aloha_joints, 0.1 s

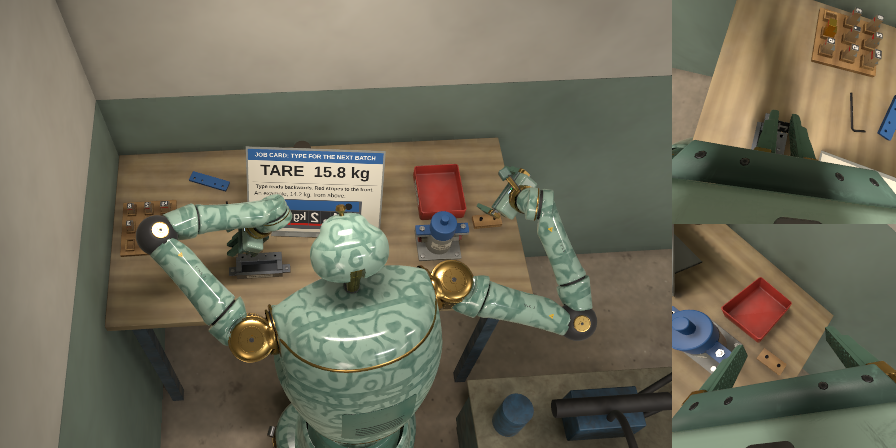R joints 117 127 -71 135 -100 83 -57, 352 -471 196, 71 9 -70, 51 -75 42, 110. L joints 133 33 -111 129 -131 133 118, 416 230 105, 12 55 -83, 98 -21 1, 16. Torso joints 209. Base. Camera -527 264 1841, 47 -16 -87, -28 -96 2
[2.319, 0.584, -1.943, 2.252, -2.290, 2.328, 2.054, 0.15, 2.045, 2.209, -1.244, 2.349, -1.751, 1.449, -1.001, 1.00, 0.209, 0.000, 0.000, 0.000]

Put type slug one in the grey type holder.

[2.256, 0.433, -1.842, 2.247, -2.240, 2.378, 2.181, 0.08, 2.046, 2.210, -1.245, 2.349, -1.750, 1.448, -1.003, 1.00, 0.209, 0.000, 0.000, 0.000]
